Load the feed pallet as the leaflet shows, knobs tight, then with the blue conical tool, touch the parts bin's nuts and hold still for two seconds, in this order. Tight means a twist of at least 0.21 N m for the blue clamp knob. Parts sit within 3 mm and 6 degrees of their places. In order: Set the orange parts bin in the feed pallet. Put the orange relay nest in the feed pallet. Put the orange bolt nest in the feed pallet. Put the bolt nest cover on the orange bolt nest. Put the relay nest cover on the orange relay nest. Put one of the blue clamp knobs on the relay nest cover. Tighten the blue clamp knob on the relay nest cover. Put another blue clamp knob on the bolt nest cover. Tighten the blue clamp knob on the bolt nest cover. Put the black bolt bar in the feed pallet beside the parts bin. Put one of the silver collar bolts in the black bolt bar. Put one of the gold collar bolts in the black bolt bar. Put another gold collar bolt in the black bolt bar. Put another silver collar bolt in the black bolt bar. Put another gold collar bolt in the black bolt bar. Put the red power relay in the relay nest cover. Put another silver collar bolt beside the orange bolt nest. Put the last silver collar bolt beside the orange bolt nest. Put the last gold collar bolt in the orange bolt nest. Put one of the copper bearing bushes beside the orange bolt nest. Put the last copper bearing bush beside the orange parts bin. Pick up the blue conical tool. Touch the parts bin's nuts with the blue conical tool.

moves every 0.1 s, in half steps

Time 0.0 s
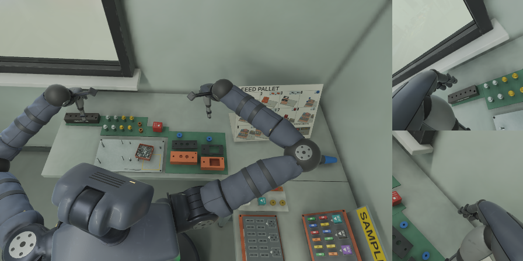C557 R522693407500600500475500597096t515488623i521606624m504606625r487607622l472604602e584644325 L396699403500600500526500403096t515512623i521394624m504394625r487393622l472396602e348683328

hold
hold
Li501500500r500511501l500502501
Li502500500m501500500r500542494l502524507
Li502500500m502500500r502563467l506554496
Lr503549448l507560468
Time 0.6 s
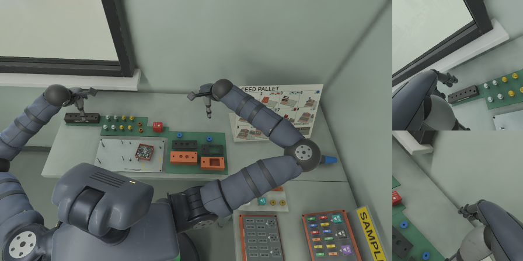C557 R522693407500600500475500597096t515488623i521606624m504606625r487607622l472604602e584644325 L396699403500600500526500403096t515512623i523395624m505394625r489452600l476440605e348683328

Ll504536455
Ll501509466
Ll500499488
Lt500499500i500502501m500501500r500499495l501499494
L513516493500502500500t500495501i500507501m500505500
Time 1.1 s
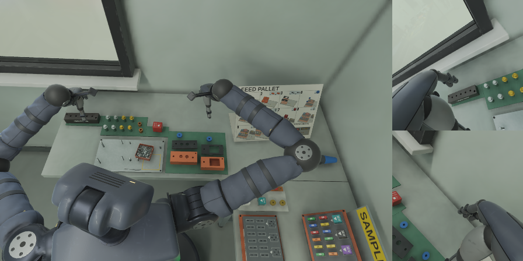C557 R522693407500600500475500597096t515488623i521606624m504606625r487607622l472604602e584644325 L396699403500600500525500403096t515511623i523396625m506394625r490460568l479461561e348683328

L535542482500508500500
L554564474500512500500t500494501m500505500
L562572470500512500500t500495501m500501500
L566576468500514500500t500489502i500504501m500504501r500500498l500500499
L564578467500514500500t500499500i501500500m500502500r499500500l499500500
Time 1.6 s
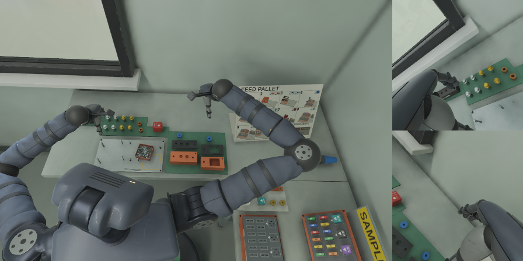C557 R522693408500600500475500597096t515488623i521606624m504606625r487607622l472604602e584644325 L412717395500600500514500401083t515500625i523404626m506401626r490460565l479461559e350693329

L564578467500514500500t500503499r500500501l500500501
L567578466500514500500r500500501l500500501e521540506
L566578468500514500500e521536506
L564576467500514500500
L556572471498512499500
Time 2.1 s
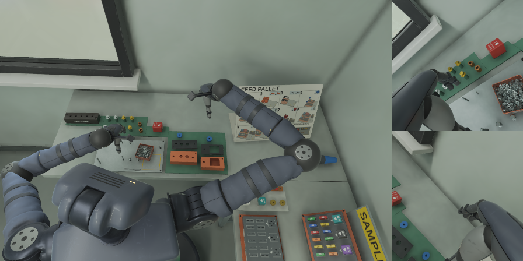C557 R522693408500600500475500597096t515488623i521606624m504606625r487607622l472604602e584644325 L430739386499600500501500400088t515505624i524402625m506402625r490460566l479461560e355704330

L546568477498512499500
L528560484500510500500
L515550491501508498500
L505532497
L500514500
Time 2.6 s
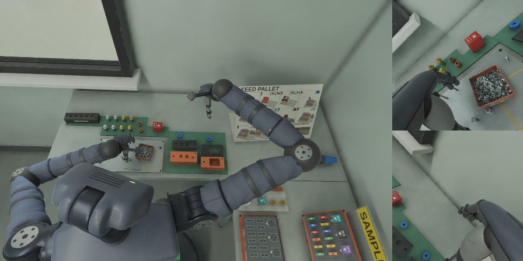C557 R522693408500600500475500597096t515488623i521606624m504606625r487607622l472604602e584644325 L436752383500600500494500400088t515505624i524402625m506402625r490460566l479461560e358713328

L499502502
hold
hold
B500500494
B500500479
R501500498 B500500463
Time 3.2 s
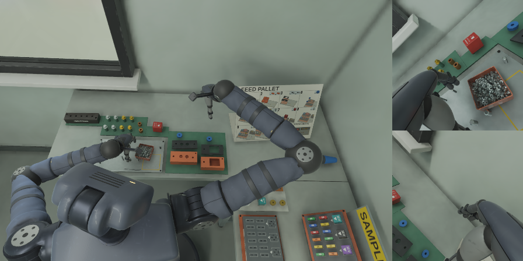C557 R525693406500600500477500597096t515488623i521606624m504606625r487607622l472604602e585644322 L438752384501600500492500400088t515505624i524402625m506402625r490460566l479461560e360713331

R507500498 L506500499 B500500455
B500500459
B500500474
R494498501 L496500499
R490498503 L492500501500500500500
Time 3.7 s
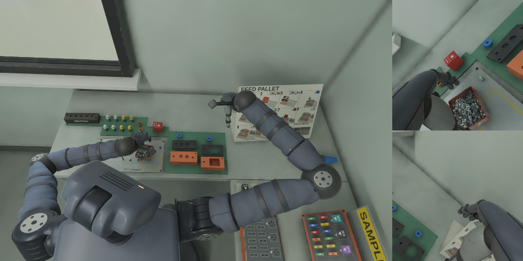C557 R542693397500600500489500599096t515488623i521606624m504606625r487607622l472604602e591645307 L453752385500600500480500402088t515505624i524402625m506402625r490460566l479461560e369713343

L494500501
hold
hold
hold
hold
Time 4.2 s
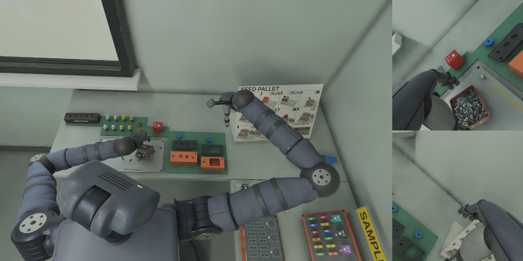C557 R541693398500600500488500599096t515488623i521606624m504606625r487607622l472604602e591644308 L452752386500600500480500402088t515505624i524402625m506402625r490460566l479461560e368713343

hold
L499512502
L500526503
L499530502
L500528500t500495500i500504500m500504500
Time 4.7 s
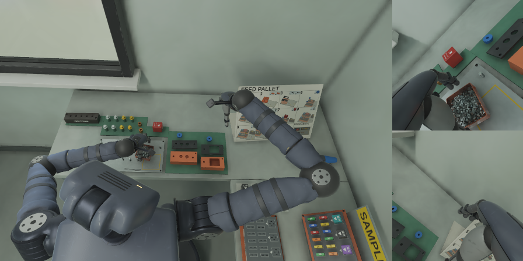C557 R541693398500600500488500599096t515488623i521606624m504606625r487607622l472604602e591644308 L452756386500600500480500402088t515505624i524402625m506402625r490460566l479461560e368715341

L498522499t500494500i500505500m500505500
L500516500t500494500i500505500m500505500
L500508500t500494500i500505500m501505500
Lt500494500i500505500m501505500
L500500500t500494500i500505500m500505500
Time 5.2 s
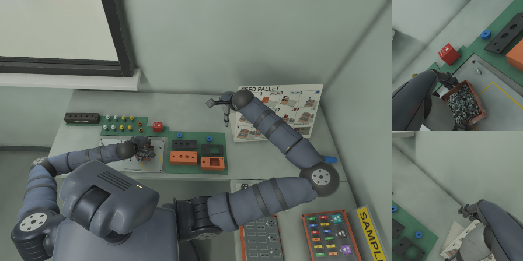C557 R541693398500600500488500599096t515488623i521606624m504606625r487607622l472604602e591644308 L452760386500600500480500402071t515496624i524410625m507410625r490460566l479461560e368717340

Lt500498500i500501500m500501500
Lt500492501i499503501m500503500r500500499l500500499
Lt500486500i499506500m500505499r500500497l501500497
Lt501483499i499508500m500507499
L500496500t501484499r500500497l501499497
L500476500m500507500r500500497
L504452495500496500500r500500497l500500498
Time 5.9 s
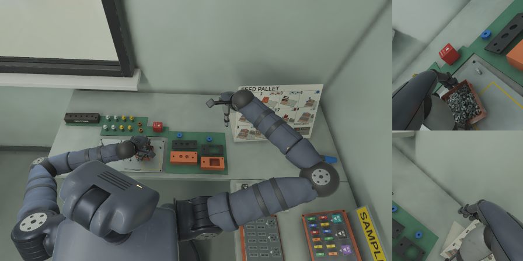C557 R541693398500600500488500599096t515488623i521606624m504606625r487607622l472604602e591644308 L452759386500600500480500402069t515494624i524410625m507410625r490460562l479460556e368716341

L516438482500488500500r500500497l500500498e521478525
L530444468500482500500
L533488468500480500500r500499497l500499498
L528540474500482500500
L515562484499486502500l500499498
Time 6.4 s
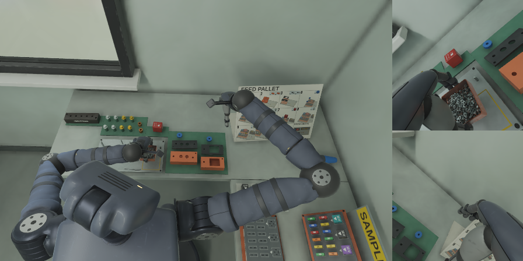C557 R542693398500600500488500599096t515488623i521606624m504606625r487607622l472604602e591644308 L459753379500600500495500400069t516494624i524410625m507410625r490460558l479459553e377717345

L504552495500490500500t500485500r500499499l500499498
L497524500
L498506499
Lt499485499i500508500r499499499
hold
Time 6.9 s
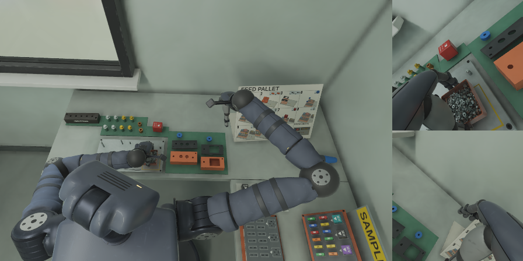C557 R541693398500600500488500599096t515488623i521606624m504606625r487607622l472604602e591644308 L459760379500600500500500400069t515494624i524410625m507410626r490458557l478458551e378721343

hold
hold
hold
hold
hold
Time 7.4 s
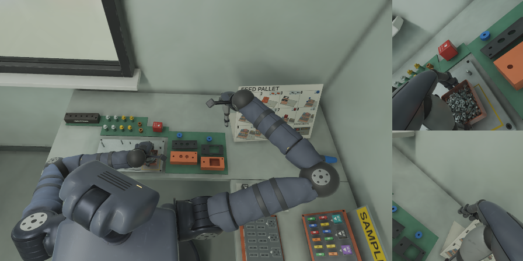C557 R541693398500600500488500599096t515488623i521606624m504606625r487607622l472604602e591644308 L459760379500600500500500400069t514494624i524410625m507410625r490458556l478458551e378721343

hold
Ri501500500r500495501 Lt502485500r500499499
Rm501500500r500472499l501485506
Ri502500500m502500500r501441477l505454502
Rr502443452l507438477
Rr504469449l505456453
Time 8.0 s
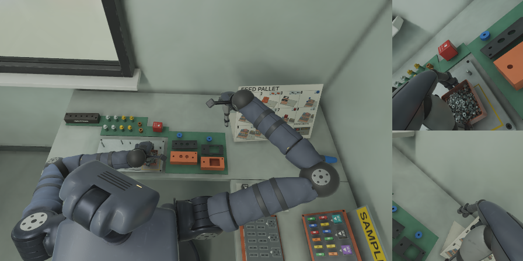C557 R541693398500600500488500599096t515488623i523605624m506606625r489546597l476555602e591644308 L459760379500600500500500400069t515495624i524410625m507410625r490457556l478458551e378721343

Rl502485461
Rl501500480
Rr500501497
Rl501500498
R502502494l500500499
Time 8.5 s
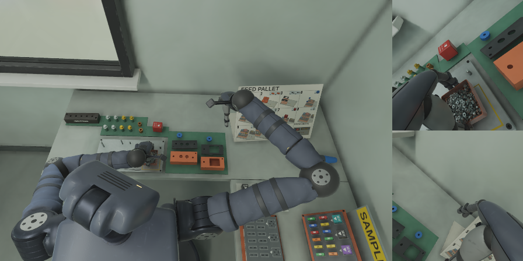C557 R541693398500600500488500599096t515488623i523606624m506606625r490540566l479539560e591644308 L459760379500600500500500400069t515495624i524410625m507410625r490457556l478458551e378721343

R505510484497502500500e512522494
R509518472494504501500e520540490
R513524461494506501500e524556486
R509528453494506501500e527572485
R504530450494504498500e526586490
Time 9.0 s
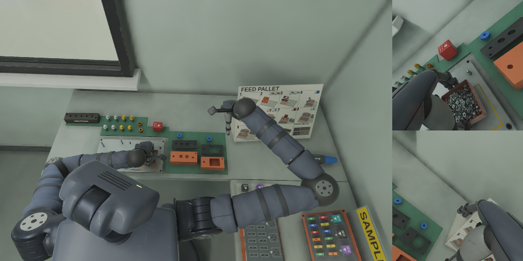C557 R543698390499600496492504600096t515488623i523606624m506606625r490541566l479539560e596657304 L459760379500600500500500400069t515495624i524410625m507410625r490457556l478458551e378721343

R498532450494504498500e520596498
R490530454497506498500
R485524458501506498500
R480520461503504500500e495598516
R478516467503504500500e490588523
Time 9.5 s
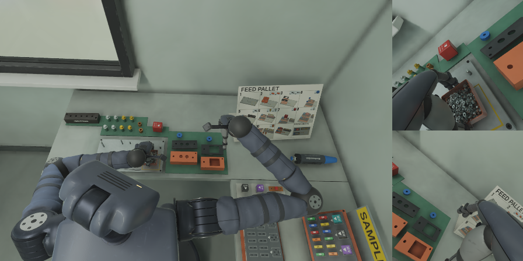C557 R540706378500600496497504600096t515488623i523606624m506606625r490541566l479539560e599685306 L459760379500600500500500400069t515495624i524410625m507410625r490457556l478458551e378721343

R477510474504504498500e485572526 Le500498503
R479504481506504499500e482554526
R486500486e488540519
R490502490503502500500e490526513
Re495510506
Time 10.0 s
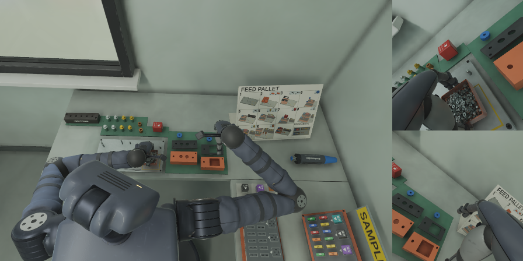C557 R536707373500600500500500600096t515488623i523606624m506606625r490541566l479539560e595700312 L459760379500600500500500400069t515495624i524410625m507410625r490457556l478458551e378720343

hold
hold
hold
R503526512t500505501i500491501m500494500 L500500500t500490500i500505500m499505499
R505554527t500512501i500485501m500488500 Lt500498500i500501500m500501500
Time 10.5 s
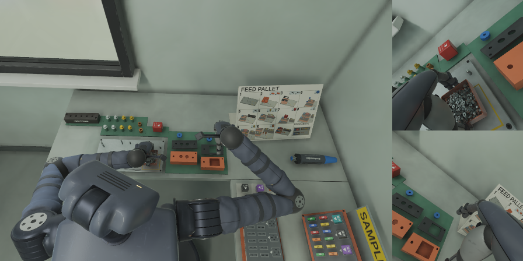C557 R536711375500600500500500600095t515491624i523599625m506602625r490541566l479539560e594702312 L459760379500600500500500400070t515495624i524410625m506410625r490457556l478458551e378720343

R506574531t500512501i500487500m500488500 L500498500t500501500i500499500m500499500
R506582531i501496500m500490500 L500494500t500502500i500498500m500498500
R504586521500500500500t500505500i501498500m500495500 L498472499500498500500t500503500i500496500m500496500
R502588507i500497500m500499500 L493448499500496500500t500506500i500495500m500495500r500500501l500500501
R497584488t500510501i499493501m500497500r500500498l500500498 L475434503500492500500t500506500i500495500m500495500r500501504l500501504e487468513
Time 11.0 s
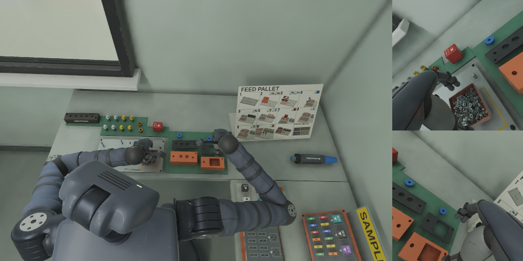C557 R537735380500600499500501600071t515503624i524588625m506591625r490541566l479539560e591715304 L458752379501600500502500400081t515501624i524405625m507405625r490457556l478458551e378718344

R494578472t500504500i500499500m500498500r500499500l500500499 L449432506499486502500l500501503
R492566468t500499500i500502500r500500501 L423450508499482502500r500502506l501502505
R494554469l501500501 L405472511500482500500r500500504l500500503
R495544478 L398484514500482500500r500500503l500500503
R496536486 L396488512500482500500r500500502e424478458
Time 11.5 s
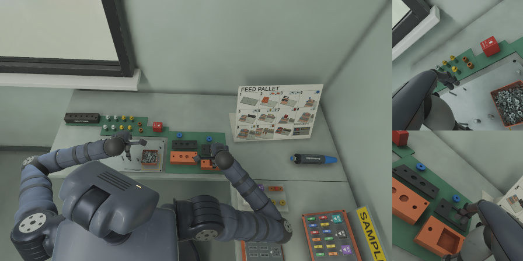C557 R535750373500600500500500600069t515504625i524589626m506589625r490540566l479539560e588723291 L434742382500600500518500402086t515503624i524403625m507403625r490459563l478460557e364712340

R499520494 L398488514500482500500r500500502
R501506498 L398486514500482500500r500500502l501500501
R500500500 L396486512499482502500
L396486512499480502500r500501501
L398486514500480500500l500501501
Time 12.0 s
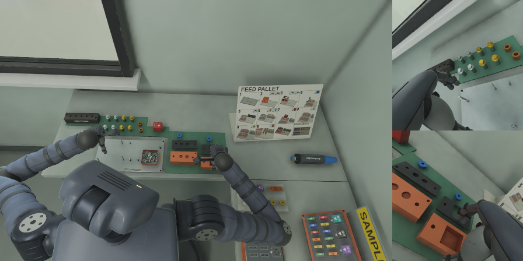C557 R535752373500600500500500600070t515504625i524589626m506589625r490540566l479539560e587724289 L405738386500600500536500407086t515503624i524403625m507403625r490459566l479460559e345706326

L398486514500482500500e451472446
R500500500 L396486512502482501500e455468447
L396486512502482501500
L398486514500482500500
L398486514500482500500
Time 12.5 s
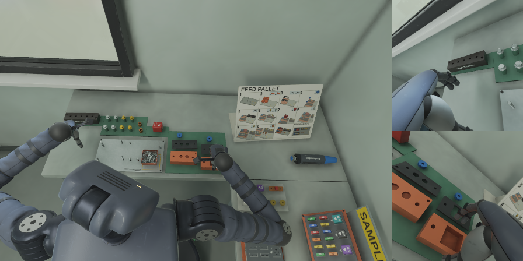C557 R535752373500600500500500600070t515504625i524589626m506589625r490540566l479539560e587724289 L377735390500600500551500414086t515503624i524403625m507403625r490460566l478461559e334699312

L398486514499482502500
L402486512499482502500
L413488510502484501500
L425490507502486501500
L441492507500488500500
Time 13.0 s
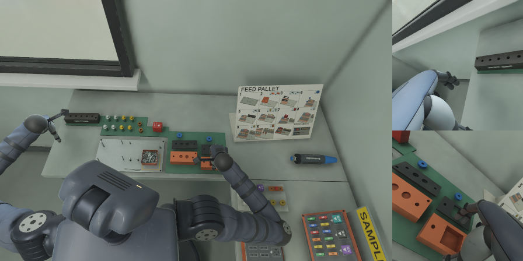C557 R535752373500600500500500600070t515504625i524589626m506589625r490540566l479539560e587724289 L353731393500600500564500423086t515503624i524403625m507403625r490460566l478461559e329695304

L457494507500492500500e495488491
L476496504
hold
hold
R499512502500498500500
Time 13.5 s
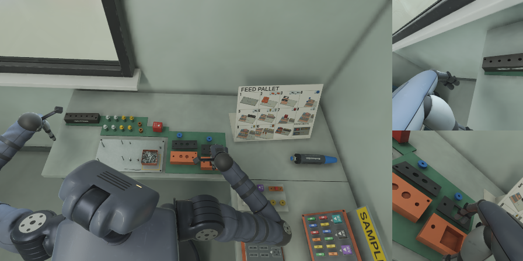C557 R535752373500600500500500600070t515504625i524589626m506589625r490540566l479539560e587724289 L348731394500600500566500425086t515503624i524403625m507403625r490460566l478461559e329693303

R497524500
R497530500
R498528499t500503500i500497500m501496500
R500520500t500504500i500496500m501495500
R500514500i500496500m500495500
